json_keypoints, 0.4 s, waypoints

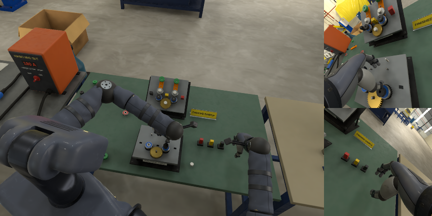R 621 -322 133, 0 0 -100, 94 34 0, 48, tips 15 15 124, 24 78 126, 6 78 125, -10 40 65, -21 39 59. L 514 -3 105, 0 0 -100, -60 -80 0, 49, tips 11 -20 123, 24 -84 125, 6 -84 125, -10 -40 66, -21 -39 60. Base. Camera 12 -259 938, 58 33 -74, 53 -85 4
{"right": {"points": [620.6, -322.3, 252.5, 589.0, -333.9, 132.4, 652.8, -310.6, 132.6], "thumb": [15.3, 15.4, 124.3], "index": [24.2, 78.4, 125.7], "middle": [6.4, 78.4, 125.1], "ring": [-9.8, 39.7, 65.5], "little": [-21.4, 39.3, 59.4]}, "left": {"points": [514.3, -2.8, 225.5, 493.4, -30.4, 105.5, 535.0, 24.9, 105.5], "thumb": [11.2, -20.0, 123.4], "index": [24.0, -84.0, 125.3], "middle": [6.0, -84.3, 125.2], "ring": [-9.9, -40.1, 66.3], "little": [-21.4, -38.7, 59.6]}, "base": [0.0, 0.0, 0.000]}

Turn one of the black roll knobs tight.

{"right": {"points": [620.0, -323.4, 252.4, 588.3, -334.9, 132.3, 652.5, -311.5, 132.6], "thumb": [15.4, 14.7, 124.3], "index": [23.4, 78.8, 124.8], "middle": [6.4, 78.5, 125.0], "ring": [-9.9, 39.9, 65.1], "little": [-21.3, 39.2, 59.1]}, "left": {"points": [484.1, -2.1, 223.6, 459.1, -35.3, 103.6, 509.0, 31.1, 103.6], "thumb": [16.5, -5.5, 123.9], "index": [23.9, -83.4, 125.2], "middle": [6.0, -84.5, 125.2], "ring": [-9.9, -40.1, 65.6], "little": [-21.2, -38.7, 59.7]}, "base": [0.1, 0.0, -0.002]}
